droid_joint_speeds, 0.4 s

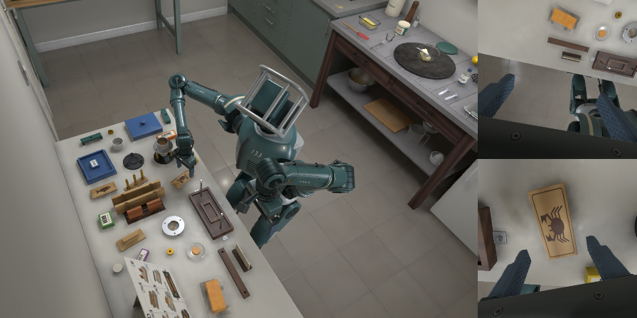R joints 95 63 -115 135 -103 75 -125, 306 -226 70, 0 0 -100, 32 -95 0, 76. L joints 1 145 21 75 144 -115 9, 326 373 550, 0 0 -100, 0 -100 0, 110. Torso joints 402. Base. Camera 715 775 1449, -38 -53 -76, -86 49 9

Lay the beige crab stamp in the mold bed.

[-0.21, -0.08, -0.08, -0.14, -0.23, -0.15, 0.02, 0.42, 0.00, 0.00, 0.00, 0.00, 0.00, 0.00, 0.00, 0.00, 0.000, 0.000, 0.000, 0.000]
